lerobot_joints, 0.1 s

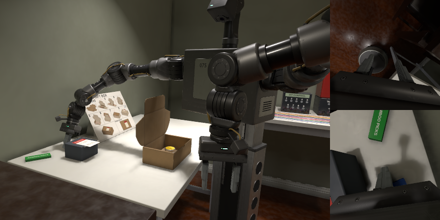R joints 80 73 -123 63 -26 22 -104, 487 -685 23, 38 13 -92, 31 -95 0, 0. L joints 108 37 -116 127 -70 3 40, 430 248 183, 0 0 -100, 68 -73 0, 61. Torso joints 754. Base. Camera 898 545 476, -66 -72 -19, -74 67 4
{"right_j1.pos": 80.3, "right_j2.pos": 72.7, "right_j3.pos": -122.9, "right_j4.pos": 63.4, "right_j5.pos": -26.2, "right_j6.pos": 22.1, "right_j7.pos": -103.7, "right_grip.pos": 0, "left_j1.pos": 108.3, "left_j2.pos": 36.7, "left_j3.pos": -115.8, "left_j4.pos": 126.7, "left_j5.pos": -69.8, "left_j6.pos": 3.0, "left_j7.pos": 40.3, "left_grip.pos": 56, "t1.pos": 754.0, "forward.pos": 0.0, "left.pos": 0.0, "turn_left.pos": 0.0}

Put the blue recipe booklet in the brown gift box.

{"right_j1.pos": 88.1, "right_j2.pos": 74.4, "right_j3.pos": -124.3, "right_j4.pos": 65.2, "right_j5.pos": -36.0, "right_j6.pos": 21.2, "right_j7.pos": -108.5, "right_grip.pos": 33, "left_j1.pos": 108.3, "left_j2.pos": 36.6, "left_j3.pos": -115.7, "left_j4.pos": 126.7, "left_j5.pos": -69.8, "left_j6.pos": 3.0, "left_j7.pos": 40.3, "left_grip.pos": 56, "t1.pos": 754.0, "forward.pos": 0.0, "left.pos": 0.0, "turn_left.pos": 0.0}
